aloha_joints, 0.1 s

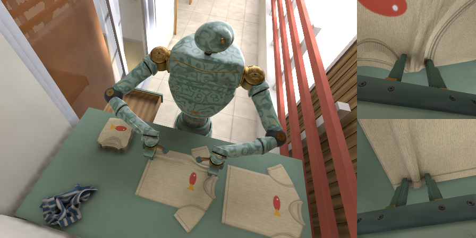R joints 78 40 -88 104 101 -99 5, 467 -173 815, 1 0 -100, 100 0 1, 35. L joints 72 37 -81 103 101 -106 8, 466 161 814, 0 1 -100, -100 1 0, 41. Torso joints 286. Base. Camera 878 32 1811, -57 -10 -82, -25 97 5
[1.258, 0.648, -1.407, 1.793, 1.761, -1.856, 0.132, 0.38, 1.358, 0.693, -1.537, 1.808, 1.756, -1.725, 0.091, 0.32, 0.286, 0.000, 0.000, 0.000]

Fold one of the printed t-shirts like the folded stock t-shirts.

[1.255, 0.649, -1.407, 1.793, 1.758, -1.854, 0.131, 0.31, 1.355, 0.691, -1.537, 1.804, 1.753, -1.722, 0.086, 0.29, 0.286, 0.000, 0.000, 0.000]
